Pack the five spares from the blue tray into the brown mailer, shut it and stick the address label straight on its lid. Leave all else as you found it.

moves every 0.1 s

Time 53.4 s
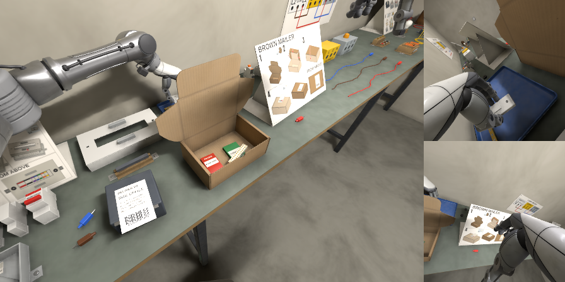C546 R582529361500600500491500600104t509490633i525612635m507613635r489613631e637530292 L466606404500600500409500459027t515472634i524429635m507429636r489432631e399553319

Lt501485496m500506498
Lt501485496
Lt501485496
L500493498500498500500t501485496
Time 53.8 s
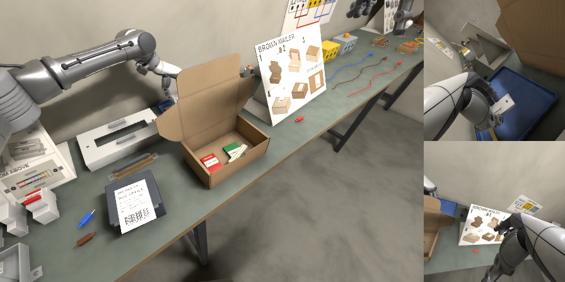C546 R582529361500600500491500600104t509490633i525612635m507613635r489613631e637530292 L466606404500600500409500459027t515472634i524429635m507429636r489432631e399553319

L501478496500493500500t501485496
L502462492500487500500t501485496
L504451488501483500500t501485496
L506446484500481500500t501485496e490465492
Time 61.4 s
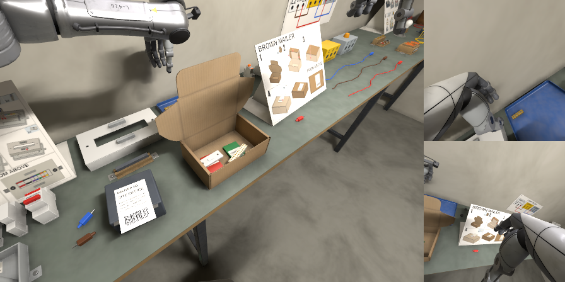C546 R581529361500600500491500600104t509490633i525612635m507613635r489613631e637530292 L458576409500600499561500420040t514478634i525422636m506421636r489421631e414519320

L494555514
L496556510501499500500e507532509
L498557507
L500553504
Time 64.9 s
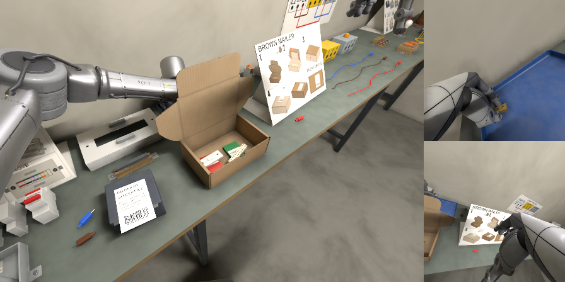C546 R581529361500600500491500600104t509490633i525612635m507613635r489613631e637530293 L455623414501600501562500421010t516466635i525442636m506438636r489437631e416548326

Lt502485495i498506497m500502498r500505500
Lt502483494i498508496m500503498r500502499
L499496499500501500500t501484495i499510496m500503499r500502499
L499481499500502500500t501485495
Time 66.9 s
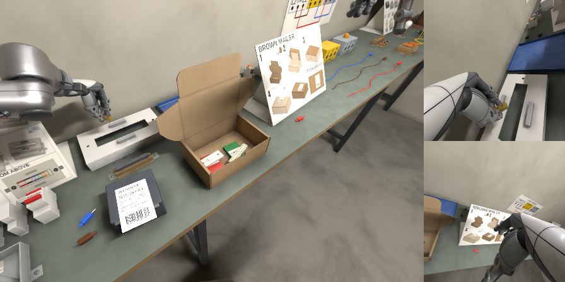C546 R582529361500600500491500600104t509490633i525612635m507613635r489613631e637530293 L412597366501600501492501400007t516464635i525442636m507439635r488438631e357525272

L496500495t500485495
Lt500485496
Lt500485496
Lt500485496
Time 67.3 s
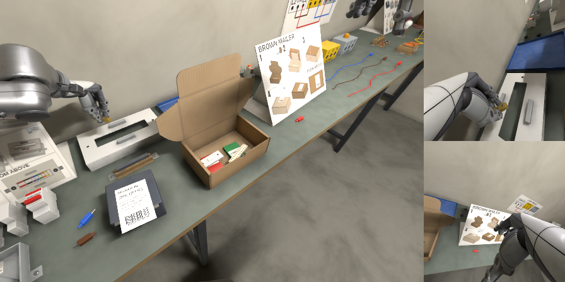C546 R582529361500600500491500600104t509490633i525612635m507613635r489613631e637530293 L412597366501600500491500400007t516464635i525442636m507439635r488438631e356524271

Lt500485495 B499496503
Lt500485495 B497489508
Lt500485495 B496481513
Lt500485495 B495474517
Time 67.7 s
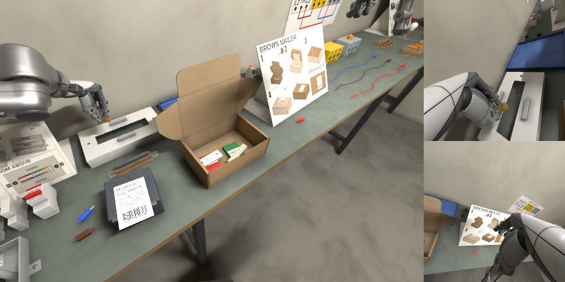C546 R582529361500600500491500600104t509490633i525612635m507613635r489613631e637530292 L412597366501600500491500400007t516464635i525442636m507439635r488438631e356524272

Lt500485495 B493467521
Lt500485495 B492461526
Lt500485496 B491455531
Lt500485496 B490449535
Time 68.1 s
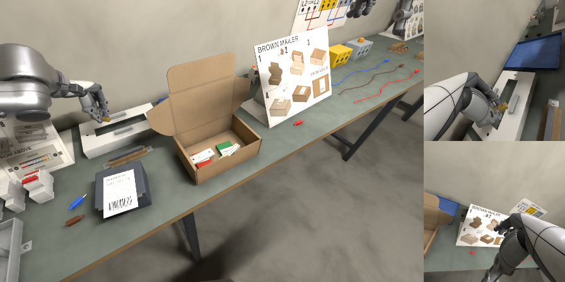C546 R582529361500600500491500600104t509490633i525612635m507613635r489613631e636530291 L412597366501600500491500400007t516464635i525442636m507439635r488438631e355524273

Lt500485496 B489444538
Lt500485495 B489440540
Lt500485495 B488436543
Lt500485495 B488433545
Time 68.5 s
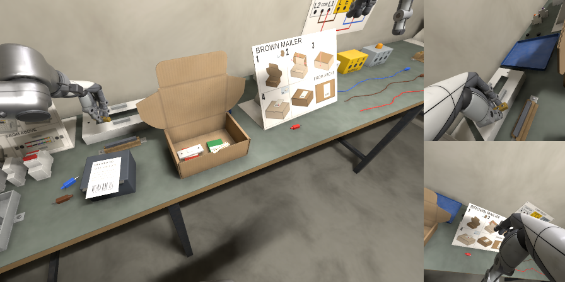C546 R582529361500600500491500600104t509490633i525612635m507613635r489613631e635530291 L412597366501600500492500400007t516464635i525442636m507439635r488438631e354524274

Lt500485495 B487430548
Lt500486495 B487428549
Lt500486496 B487427549
Lt500486496 B487427549
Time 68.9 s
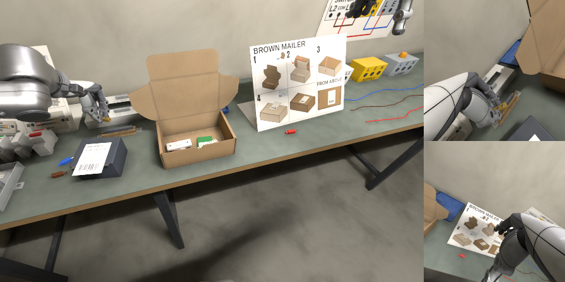C546 R582529362500600500491500600104t509490633i525612635m507613635r489613631e635530291 L412597366501600500492500400007t516464634i525442635m507439635r488438631e353525274

Lt500485496 B487426550
Lt500485496 B487427549
Lt500485496 B487430547
Lt499485496 B487433545
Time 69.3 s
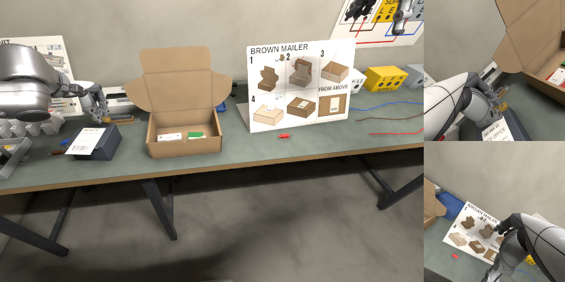C546 R582529362500600500491500600104t509490633i525612635m507613635r489613631e634530291 L411597366501600500492500400007t516464635i525442635m507439635r488438631e353525274

Lt499485495 B488436544
Lt499485495 B489439541
Lt499485495 B490444538
Lt499485495 B490449534
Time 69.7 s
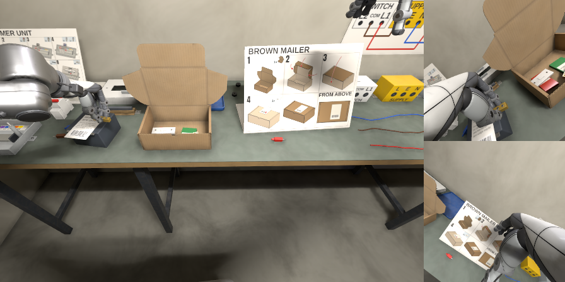C546 R581529362500600500491500600104t509490633i525612635m507613635r489613631e635530292 L411597366501600500492500400007t516464635i525442635m507439635r488438631e354525273

Lt499485496 B491455531
Lt499485496 B492460527
R498498498 Lt499485496 B493467523
Lt499485495 B494474518
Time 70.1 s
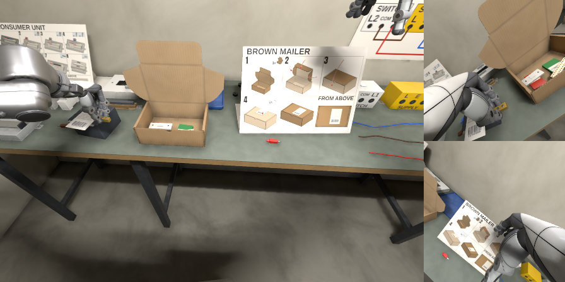C546 R581529362500600500491500600104t509490633i525612635m507613635r489613631e636530292 L411597366501600500492500400007t516464635i525442635m507439635r488438631e355525272

Lt499485495 B496481513
Lt499485495 B498488508
Lt499485495
Lt499486495
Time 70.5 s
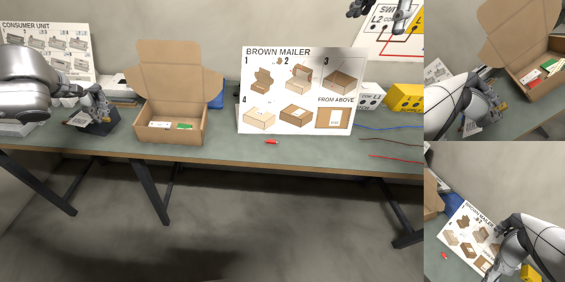C546 R581529362500600500491500600104t509490633i525612635m507613635r489613631e637530293 L411597366501600500492500400007t516464635i525442635m507439635r488438631e356524271

Lt499486496
Lt499486496
Lt499485496
Lt499485496
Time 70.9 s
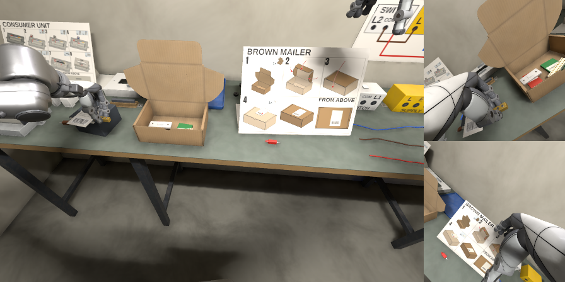C546 R582529361500600500491500600104t509490633i525612635m507613635r489613631e637530293 L412597366501600500492500400007t516464635i525442635m507439635r488438631e356524271

Lt499485496
Lt499485495
L499499499t499485495
Lt499485495
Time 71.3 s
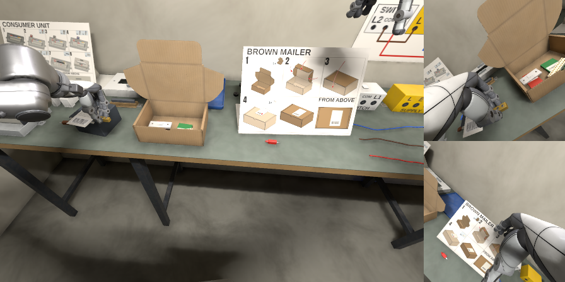C546 R582529361500600500491500600104t509490633i525612635m507613635r489613631e637530293 L412597366501600500491500400007t516464635i525442635m507439635r488438631e356524271

Lt499486496
R492500502t500503501i500497501m500497500r500497500 L509499502t499486496
R478503507500501500500t501507501i500493501m500493500r500493500 L524499507t499486496
R464506513500502500500t502510500i500490500m500490500r500490500e482493524 L539500514t499485496
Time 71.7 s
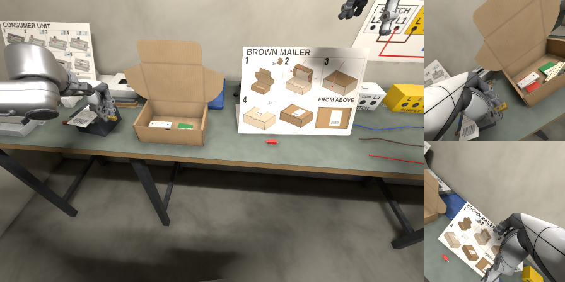C546 R576530364500600500492500600096t509495634i525607636m506608635r489608631e635530297 L418597368501600500492500400007t516464635i525442635m507439635r488438631e358525275

R454507517500502500500t502511500i500490500m500489500r500489500 L548500518t499485496
R450507517500502500500t502509499i500491499m500489500r500489500 L553500518t499485495
R449507517501502500500t501509500i500491500m500489500r500489500 L555499516t499485495e533501544
R449507517501503500500t502509500i500490500m500489500r500489500e466490531 L556499515t498485495r501502499
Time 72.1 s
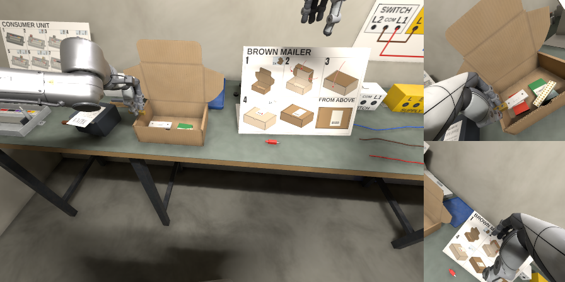C546 R555533371500600500495500600071t511507634i525594635m506594635r489594631e623528309 L440598376501600500492500400007t516464635i525442635m507439635r488438631e369526291

R449507517t502510500i500490500m500489500r500489500e465489528 L556500515t498486496
R449507517501502500500t502511500i500489500m500489500r500489500 L554507515501501500500t498486496
R448507518501502501500t502511500i500489500m500489500r500489500 L551516515t498486496
R448507518501503501500t502510501i500489500m500489500r500489500 L544527514t498485495r500501500
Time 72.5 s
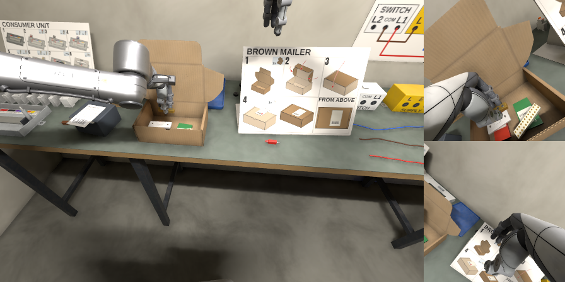C546 R533537379500600499499501600045t514520634i525581636m506580635r489580631e607524321 L463602383500600500491500400007t516465635i525442635m507439635r489438631e385529308

R449508518t501509501i500495500m500495500r500495500 L536538512t498485495e534527528
R449507517501502500500t500502500i500495500m500495500r500496500 L524542508t498485495i498508497e524531520
R449507517501502500500t500503500i500497500r500498500 L511541503501500500500t498486496r500502499e513532512
R448507517501503500500t500503499m500498500 L501530499t498486496
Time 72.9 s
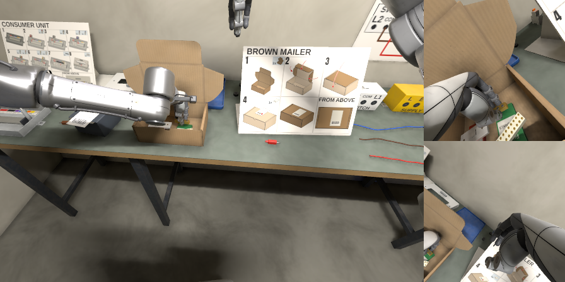C547 R512540387501600499502501600033t514525634i525575636m506574635r489575631e588523330 L471619386500600500491500400007t516464635i525442636m507439635r489438631e395540316

R448507517t501513497i499493498m500497499 L498514498t498486495
R449507517501502501500t500502500i500499500m500499500 Lt498486495
R450508518501503501500 L499499499500500500500t498486495
R450507519m500501501 L500499499t498486496
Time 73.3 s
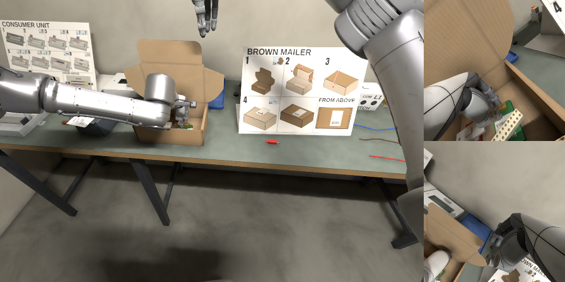C546 R490544395500600499506501600028t515529634i525573635m506573635r489574631e567521335 L471621386500600500491500400007t516464634i525442636m507439635r489438631e395543316

R450508519501502500500m500501500 Lt498486496
R454506516501502500500t500499500 Lt498486496
R461505513501502501500 Lt498486496
R475504509 Lt498486496
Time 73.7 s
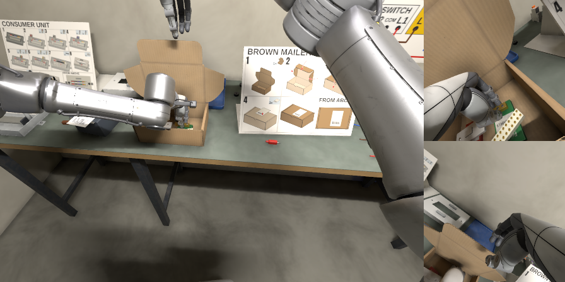C546 R472546401501600499509501600029t515528634i525573636m506574635r489574631e545520334 L471621386500600500491500400007t516464634i525442636m507439635r489438631e395543316

R490502504501501501500 Lt498486496
Lt498486496
Lt498486496
Lt498486496
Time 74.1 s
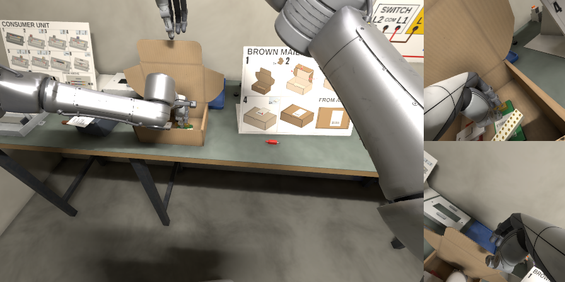C546 R470547402500600499509501600030t515528634i525573636m506574635r489574631e541520333 L471621386500600500491500400007t516464635i525442636m507439635r489438631e395543316

Lt498486496
Lt498486496
R502498498 L501499499t498486496
Lt498486496
R502498498 Lt498486495m499504498
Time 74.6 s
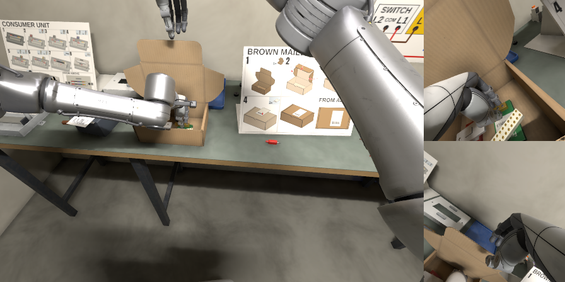C546 R470547402500600500509500600030t515528634i525573636m506574635r489574631e541520333 L471621386500600500491500400007t516464635i525442636m507439635r489438631e395543316

Lt498486495
L501499499t498486496
R501500499t500502500i500498500m500498500r500498500 Lt498489497i499507498m500502499r500501500
R502509499t501505500i500495500m500495500r500495500e500511503 L501498499t499496499i500502499m500501500r500501500
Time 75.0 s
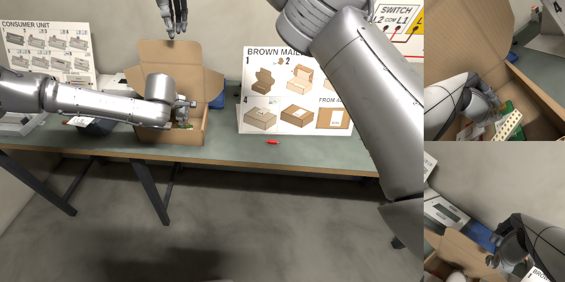C546 R471547402500600500509500600028t515529634i525572636m506573635r489573631e541520333 L471621386500600500491500400008t516465635i525442636m506439634r489438631e395543316

R503519499501500500500i500494500r500495500e505516505 Lt500501500i500499500m500499500r500499500
R503524500t501504500i500494500m500495500r500495500e506517505 L501498499
R503520500t501504500i500494500m500495500r500495500e504516504 Li500499500m500499500r500498500
R502512499500499500500i500494500m500495500r500495500e501511503 L501498499t500501500i500499500m500499500
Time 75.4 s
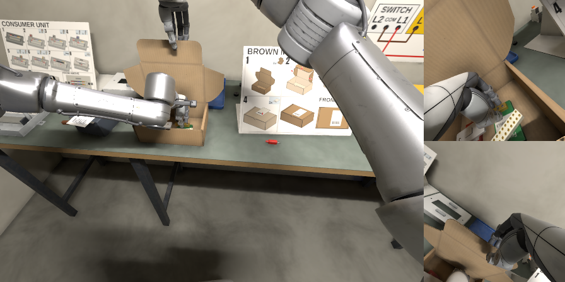C547 R471556402500600500509500600015t516534634i525565636m506566635r489567631e544526335 L471621386500600500491500400011t516466635i525440636m506438635r489437631e395543316

Rt501504500i500494500m500495500r500495500 L501496499t500503500i500497500m500497500r500496500
Rt501504500i500494500m500495500r500495500 L501485497t499506499i500492499m500493500r500493500
Ri500494500m500495500r500495500 L500472495t499508500i500487500m500490501r500490500
Rt501504500i500494499m500495500r500495500 L496460491500500499500t499505500m500491501e492474492
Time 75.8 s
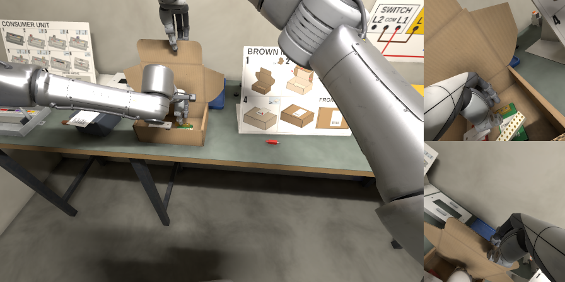C547 R471557402500600500508500600004t517539634i525558636m506560635r489561631e544527336 L471613385500600500491500400026t515473634i525430635m506430635r489428631e394539315

Rt501504500m500495500r500495500 L490455487501500498500t500501500e484473486
Ri500498500m500495500r500495500 L473464487502499493500r499499500e467484475
Rt501508497i499494498m500498499r500494500 L457480490504499489500e453499465
R500499499t502518493i497488495m500496497r500495500 L445491493505499486500
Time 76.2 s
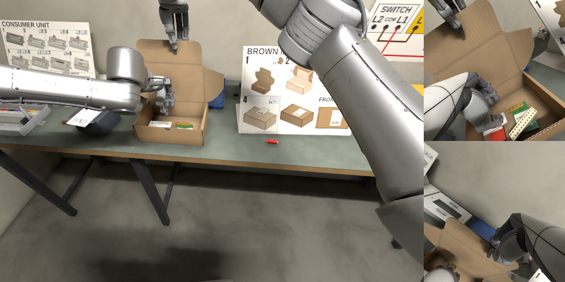C546 R471556402500600500508500600000t517540634i525555636m506556635r489555632e544527336 L459600381512599505492506401030t515473634i525426636m506426636r488426631e381532305

Rt503527488i496483492m500494496r500495498 L442497495505499485500
Rt503527488i496485493r500494497 L444499495505499485500
Rt503527488i496484493m499494497 L448501495505499486500
Rt503527488 L464508496504499489500e477513470
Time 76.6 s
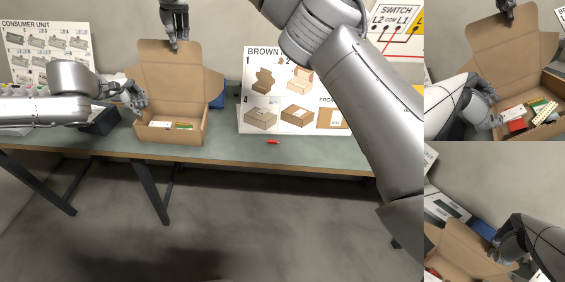C546 R471557402500600500508500600000t517541634i521555635m506555634r489554632e545527336 L437600379532594513496515401030t515473634i525426636m506426636r488426631e362538285

Rt503526488 L480514497502499494500
Rt502526488i500482492r500496498 L494511499
R503499499501501500500t502526489m500495498 L499504500
R501499496505500500500t502526489 L501500499500500500500
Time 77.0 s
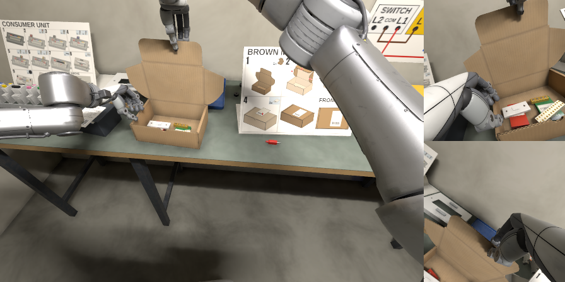C547 R472557402500600502509498600000t517542634i523555636m506555634r488553631e545527336 L434605379535593514497516401030t515473634i525426636m506426636r488426631e359541281

R500499492510500499500t502526489
R500500489515500498500t502526488i498483492
R501501489517500498500t501526488
R501503492518500498500t501526488
